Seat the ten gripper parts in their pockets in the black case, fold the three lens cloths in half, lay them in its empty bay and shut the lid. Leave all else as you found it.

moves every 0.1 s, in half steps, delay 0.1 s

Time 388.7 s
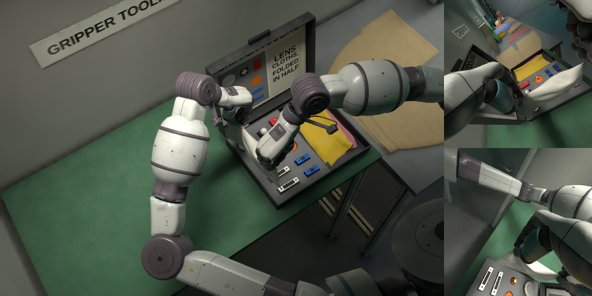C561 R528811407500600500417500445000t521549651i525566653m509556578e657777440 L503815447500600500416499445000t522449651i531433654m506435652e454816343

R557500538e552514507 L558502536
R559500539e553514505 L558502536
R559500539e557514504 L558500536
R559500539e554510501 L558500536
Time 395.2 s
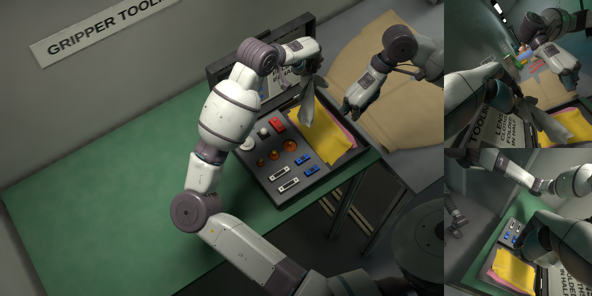C561 R589814447500600500417500445000t520547653i526563655m509554589e710791436 L550787468529594520428535440000t522449651i531433654m506435652e468815368

Ri500503501 L455496460
Rm500500499 L451494459498498499500
Ri500503500 L448496459498498499500
Rt501505498i501498499m500500498 L450496457497496497500
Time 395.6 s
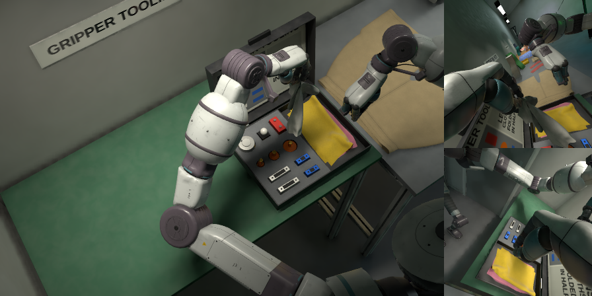C561 R589814447500600500417500445000t520548653i527565655m509554589e710791436 L540787460529593520429536439000t522449651i531433654m506435652e462817359

Rt501513495i502489495m500500498 L448498459e472502450
Rt501510496i501495497m500500496 L448496459498498499500e471500447
Rt500503499i499503500m500500496 L448498456500498497500e473502446
Rt501502499i499505501m500500496 L448498456500496497500
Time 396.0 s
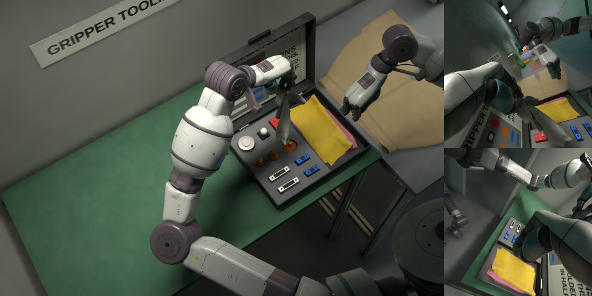C561 R589814447500600500417500445000t520548652i528562654m509554585e710792436 L530786451531593521431536437000t522449651i531433654m506435652e456817348

L451498456498496499500
Rt501502499m500501500 L454498456498498499500
Rm500500502 L456500455498498499500
L456502455497498500500
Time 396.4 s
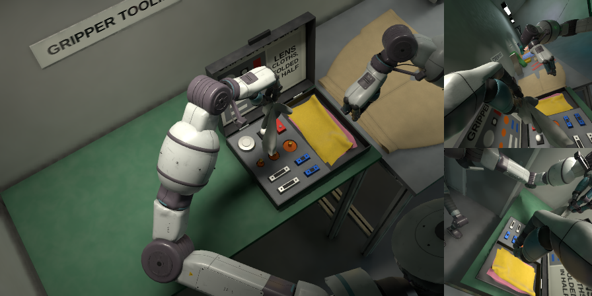C561 R589814447500600500417500445000t520547652i527563655m509555583e710792436 L520786441531593521433537435000t522449651i531433654m506435652e452819336

L458502454497500503500
L459500452497502503500e484494447
L462502449
L460502448496500502500
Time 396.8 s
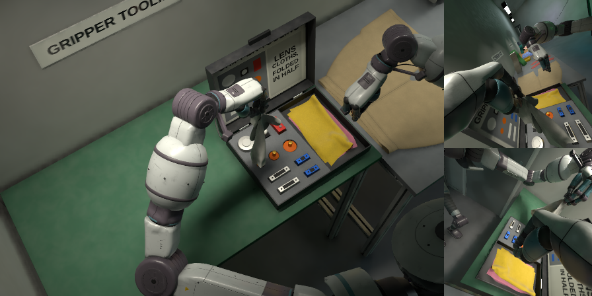C561 R589814447500600500417500445000t520547652i527563655m509554585e710792436 L511786431530593520433536435000t522449651i531433654m506435652e448818325

Rm500500501 L462504449
L462502449497500503500
L463504448497500503500
L463504448497500503500
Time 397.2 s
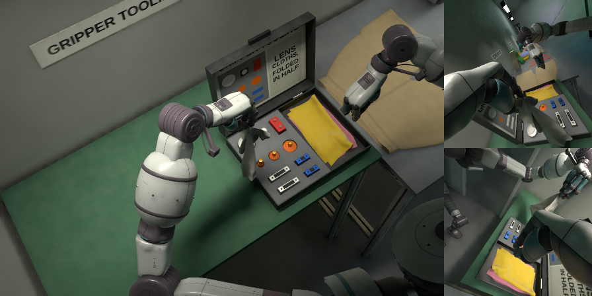C561 R589814447500600500417500445000t520547652i527563655m509554585e710792436 L504787422528594519432534434000t522449651i531433654m506435652e446818313

L463504448497500503500
L463506448497502503500
L463506451497502503500
L462508452496500505500e498484443
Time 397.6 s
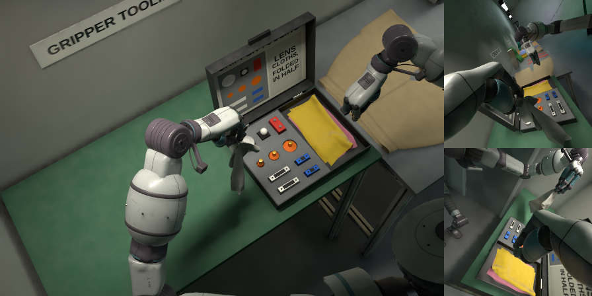C561 R589814447500600500417500445000t520547652i527563655m509554585e710792436 L496788411526595518431532434000t522449651i531433654m506435652e445817301

L463508451496500505500e500482445
L462508449496502505500e501484446
L463512451496504505500e503486447
L462512452496502505500e505484441
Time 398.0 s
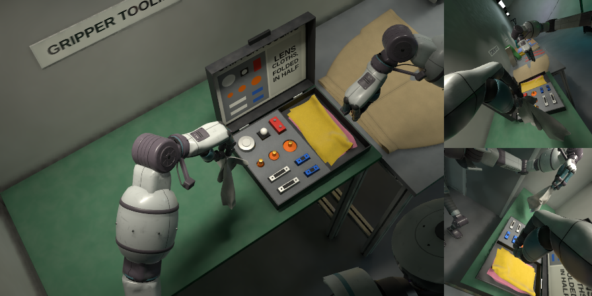C561 R589814447500600500417500445000t520547652i527563655m509554585e710792436 L488790400523596516430528434000t522449651i531433654m506435652e445813288

L462516452495502506500e505480441
L463516451495502506500e508478441
L463516451496502505500
L462518452496502505500
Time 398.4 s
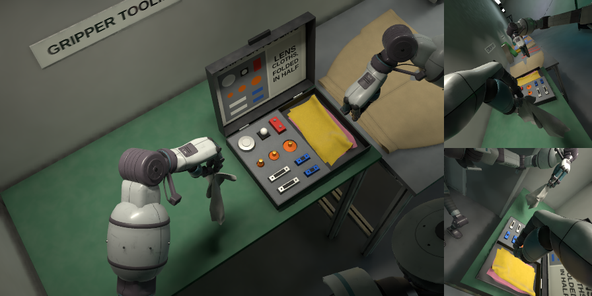C561 R589814447500600500417500445000t520547652i527563655m509554585e710792436 L480793390520597513428523435000t522449651i531433654m506435652e447809275

L461518454496502505500
L462522455496504507500
L467520459496506507500
L475516468
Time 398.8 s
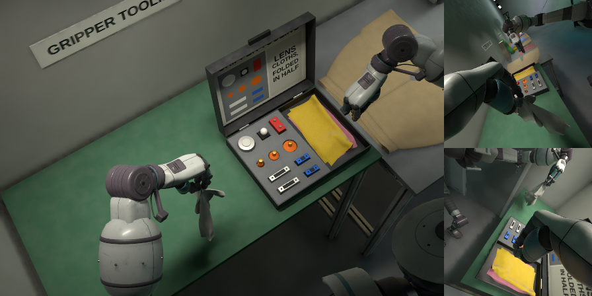C561 R589814447500600500417500445000t520547652i527563655m509554585e710792436 L471798379515598511425519436000t522449651i531433654m506435652e450804263

L483512480497502503500
L492506491499502502500
hold
hold
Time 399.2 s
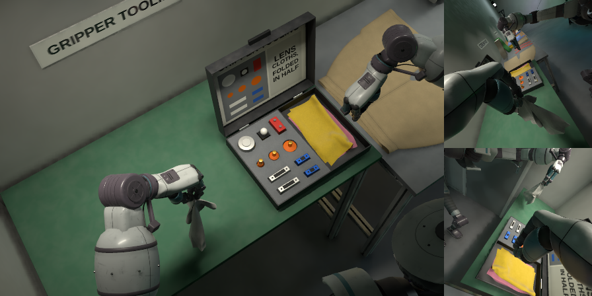C561 R589814447501600500417501445000t520547652i527563655m509554585e710792436 L469799376514598510424517437000t522449651i531433654m506435652e451803260

hold
hold
hold
hold
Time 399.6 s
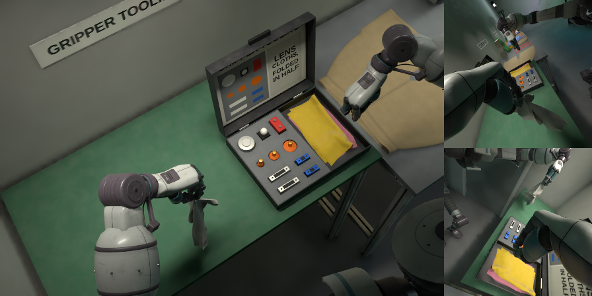C561 R589814447501600500417501445000t520547652i527563655m509554585e710791436 L469799376514598510424517437000t522449651i531433654m506435652e451803260

hold
hold
hold
hold
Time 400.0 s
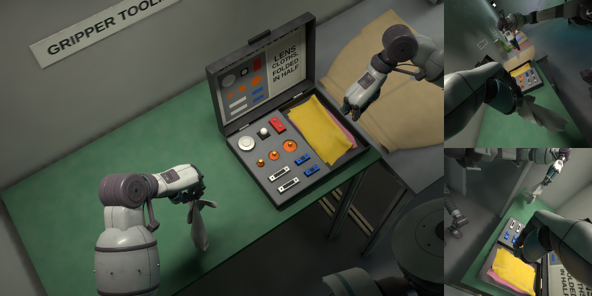C561 R589814447501600500417501445000t520547652i527563655m509554585e710791436 L469799376514598510424517437000t522449651i531433654m506435652e451803261

hold
hold
hold
hold
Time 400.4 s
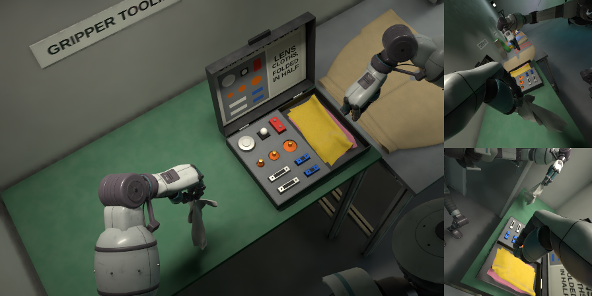C561 R589814447501600500417501445000t520547652i527563655m509554585e710791436 L469799376514598510424517437000t522449651i531433654m506435652e451803261

hold
hold
hold
hold
